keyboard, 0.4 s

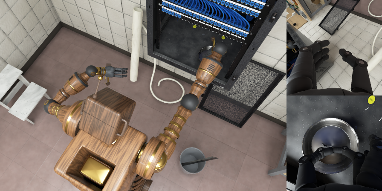R 393 1394 879, 3 92 40, 98 -11 19, 0, tips 0 -11 128, 23 90 138, 0 4 131, -23 90 138. L -182 1529 845, 85 47 23, -51 66 56, 26, tips 0 22 145, 23 -21 147, 0 -21 147, -23 -21 147. Camera 2676, -3 92 40, 100 3 0

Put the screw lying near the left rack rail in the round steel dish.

R> f1
